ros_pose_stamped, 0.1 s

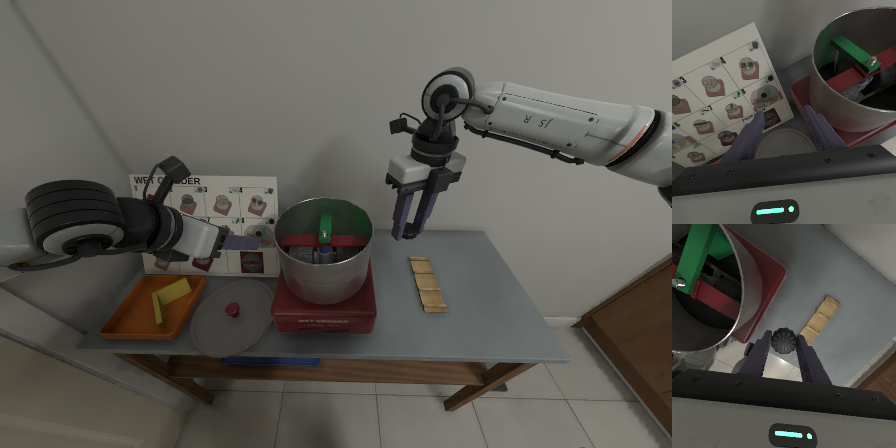R 480 -220 249, -1 2 -100, 23 -97 -2, 43. L 520 142 240, 59 -30 -75, -50 -86 -5, 70. Base. Camera 153 -13 580, 74 -11 -66, -15 -99 0
right_pose: {position: {x: 0.4799, y: -0.2197, z: 0.2489}, orientation: {x: -0.993, y: -0.118, z: 0.004, w: 0.008}}
right_gripper: {position: 0.0428}
left_pose: {position: {x: 0.5198, y: 0.1422, z: 0.2400}, orientation: {x: 0.901, y: -0.251, z: 0.348, w: 0.068}}
left_gripper: {position: 0.0700}
base: {forward: 0.0000, left: 0.0000, turn_left: 0.000}

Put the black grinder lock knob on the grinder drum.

right_pose: {position: {x: 0.4853, y: -0.1910, z: 0.2899}, orientation: {x: -0.985, y: -0.170, z: 0.007, w: 0.000}}
right_gripper: {position: 0.0297}
left_pose: {position: {x: 0.5040, y: 0.1646, z: 0.1978}, orientation: {x: 0.885, y: -0.283, z: 0.358, w: 0.089}}
base: {forward: -0.0001, left: 0.0000, turn_left: 0.000}
